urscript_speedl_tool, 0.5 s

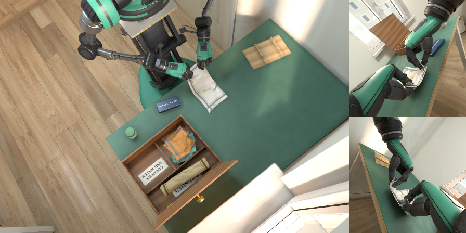R -90 1325 692, 40 91 -9, 89 -41 -18, 0, tips 15 40 125, 23 51 126, 9 52 126, -10 43 56, -22 42 51. L -21 1325 742, 1 97 -24, 3 24 97, 0, tips 16 -38 126, 25 -49 125, 8 -50 127, -10 -43 56, -22 -42 51. Base. Camera 2203, -11 93 34, 99 12 0

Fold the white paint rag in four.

speedl(in_tool([-0.044, 0.059, -0.011, 0.04, 0.01, 0.03]), a=5) # right
rq_move(255) # right
set_thumb([0.000, 0.000, 0.000]) # right
set_index([0.000, 0.000, 0.000]) # right
set_middle([0.000, 0.000, 0.000]) # right
set_ring([0.000, 0.000, 0.000]) # right
set_little([0.000, 0.000, 0.000]) # right
speedl(in_tool([-0.043, -0.060, -0.021, 0.00, 0.02, 0.00]), a=5) # left
rq_move(255) # left
set_thumb([0.000, 0.000, 0.000]) # left
set_index([0.000, 0.000, 0.000]) # left
set_middle([0.000, 0.000, 0.000]) # left
set_ring([0.000, 0.000, 0.000]) # left
set_little([0.000, 0.000, 0.000]) # left
set_base([0.000, 0.000, 0.000])
